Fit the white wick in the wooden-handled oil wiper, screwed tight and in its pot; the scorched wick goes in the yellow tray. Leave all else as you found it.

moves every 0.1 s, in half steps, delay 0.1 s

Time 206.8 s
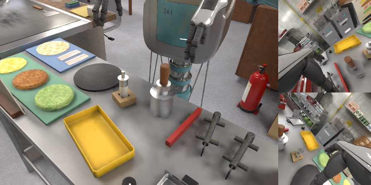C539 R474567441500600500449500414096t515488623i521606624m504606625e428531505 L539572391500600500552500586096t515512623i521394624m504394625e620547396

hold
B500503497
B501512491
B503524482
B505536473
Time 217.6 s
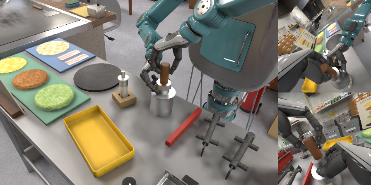C539 R518613398551542425417500444021t515522624i516572625m506545562e509602520 L519594397501600500597499476023t514472624i524434625m506435625e591508351

L498500501500398500500t506477493
L496500501498390501500e436516546
L498500501498388501500
L498500501498386501500
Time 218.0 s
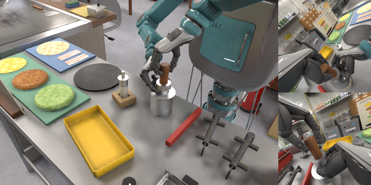C539 R518613398550542425417500444021t516523624i516572625m506545562e509602520 L519594397501600501591499542023t515472624i524434625m506435624e582512355

L498500501498388501500
L499500502498388499500e437544560
L500500500498388499500e441582534
L500500500499388498500e450610521
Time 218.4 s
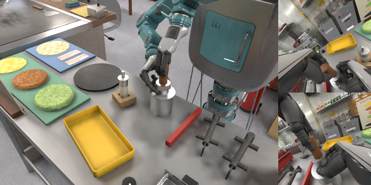C539 R518613398550542425417500444020t516523624i516572625m506545562e509602520 L519594397499600501541499591023t516472624i524434625m506435624e569517368

L502500499499392498500
L502502499499404498500
L502500501499422498500t503486496i498508498m500506498e482510534
L502500501499446498500t500498500i500501500m500501500e490476534
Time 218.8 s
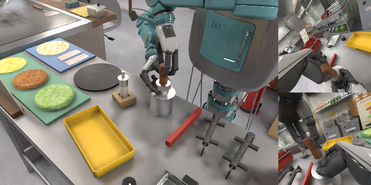C539 R518613398550542425417500444020t516523624i516572625m506545562e509602520 L519594397499600501457499590023t516472624i525434625m506435624e561533374

L500500500499472498500t500501500i500499500m500499500e497454534
L500500500500500500500t500501500i500499500m500499500
Rt504522494i502477493 L500500500500528500500t500501500i500498500m500498500e503502489
L499500498500556500500t500502500i500498500m500498500e507526465
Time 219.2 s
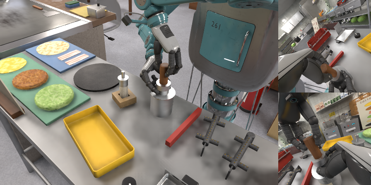C539 R518613398550542425417500444020t516523624i516572625m506545562e509602520 L519594397500600500437500578027t515474625i525432625m506433625e560527379

L499500498500578500500t500505500i500495500m500495500e514532451
L500498500500594500500i499497500m500495500
L500500500500604500500t500503500m500497500
L500500500500608500500
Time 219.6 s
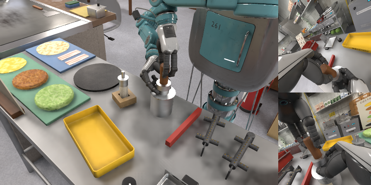C539 R518613398550542425417500444021t516523624i515572625m506545562e509602520 L519594397500600500485500599035t515478625i524428625m506429625e563531370

L502500499500608500500
L500500500500608500500
L500500500500610500500e566494427
L502500499500610500500
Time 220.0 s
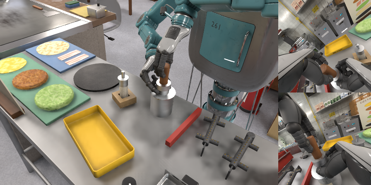C539 R518613398550542425417500444021t516522624i515572625m506545562e509602520 L519594397500600500560500580036t515479625i524428625m506428625e572528357

L502500499502608499500e577502432
L500500500502608499500
L500500500502604499500
Rt502523494 L499502498502592499500
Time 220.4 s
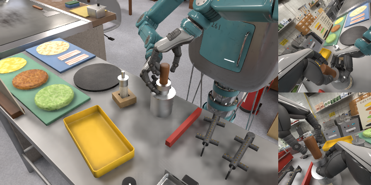C539 R518613398550542425417500444021t517522624i515572625m506545562e509602520 L519594397500600500599500512036t515479625i524428625m506428625e588528343

L498500499502582499500
L498498499502578499500
L498498499500576500500
L498500499500576500500e487562497
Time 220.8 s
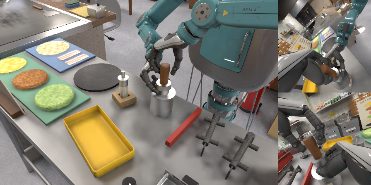C539 R518613398550542425417500444021t516522624i515571625m506545562e509602520 L519594397501600500587499450036t515479625i524428625m506428625e594531339

L498502499500584500500e474586505
L499502498500598500500
L500502500500608500500
L501500502500610500500
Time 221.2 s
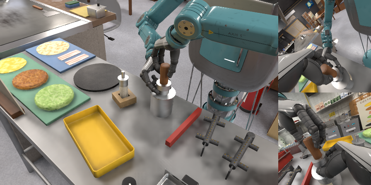C539 R518613398550542425417500444021t516522624i515571625m506545562e509602520 L519594397501600500542499409036t515479625i524428625m506428625e589546340

L501500502500610500500e419506569
L501500502498612501500t500498500e419486579
L498500501496604501500t500493500i500505500m500504500
L498500501496590501500
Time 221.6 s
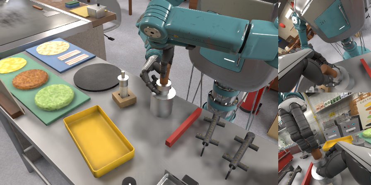C539 R518613398550542425417500444021t516522624i515571625m506545562e509602520 L519594397500600501463501407036t515479625i524428625m506428625e573548353

L499500498496570499500t500494500i500505500m500504501
L500500500496546499500t499500499i500505500m500504500e473482540
L500500500496526501500i500505500m500505500
Li500500499m500505500
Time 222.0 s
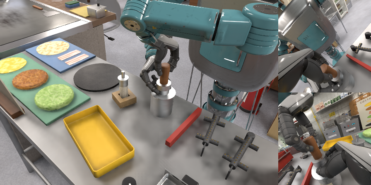C539 R518613398550542425417500444021t516522624i515571625m506545562e509602520 L519594397500600501424501435027t516475625i524433626m506432626e564546366

Lt500499500i500499500m500505500
L499500498t500493499i500504499m500501499
Lt501485496i499509498m500505497
L499500498500498500500t501488497i499507498m500504497
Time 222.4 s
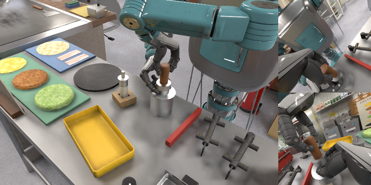C539 R518613398550542425417500444021t516522624i515571625m506545562e509602520 L519594397500600500419500441026t515476624i524434625m506436626e563546366

L499500498500488500500t501488497i499507498m500505498
L500498500500474500500t501486497i499508498m500506498
L500498500500450500500t502485497i499509498e525498460
L499500498500428500500t502485496
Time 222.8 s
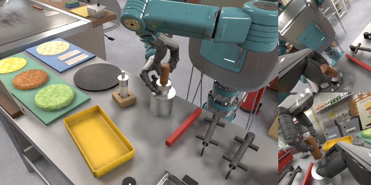C539 R518613398550542425417500444021t516522624i515571625m506545562e509602520 L519594397500600500425500434024t515474624i524435625m506436625e564546364

L499498498500408500500t503484496m500507497
L499500498500394500500t503482495i498510497m500508497e574498421
L501500498500390500500t503480494i497511496m499509496
L501498498501390502500e582478433
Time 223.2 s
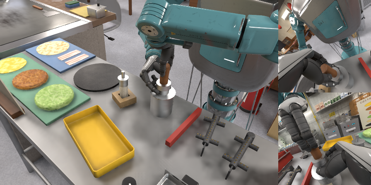C539 R518613398550542425417500444021t516522624i515571625m506545562e509602520 L519594397500600499478499402023t514474624i525435625m507436625e576546351

L499500498502388501500t504480494i498511497
L500498500502392501500e561438465
L500498500502408501500
L500498500502422501500
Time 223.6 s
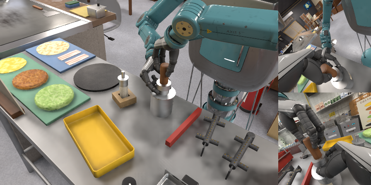C539 R518613398550542425417500444021t516522624i515571625m506545562e509602520 L519594397501600499555499416023t515473624i524435625m505436624e590538340

L500498500501428502500
Rt501524494 L502500501500428500500
Re500500500 L503500503500430500500e493496506
L501498502500428500500e484534500
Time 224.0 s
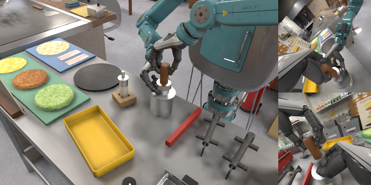C539 R518613398550542425417500444021t515522624i515571625m506545562e509602520 L519594397501600500590499457023t515473624i525435626m505436624e593526340

L498500499501412502500
L498500501501398502500
L499498502500390500500
L498498501500388500500e424492563
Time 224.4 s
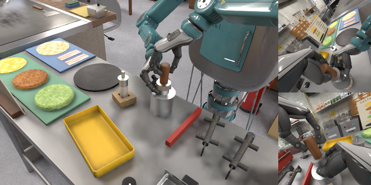C539 R518613398550542425417500444021t515522624i515571625m506545562e509602520 L519594397500600500598500518022t515473624i525435626m505436624e587530343

L500500500500388500500e424490574
L500500500498390499500e430492578
L500498500499390498500i497512496m501508497e438498578
L500498500499388498500
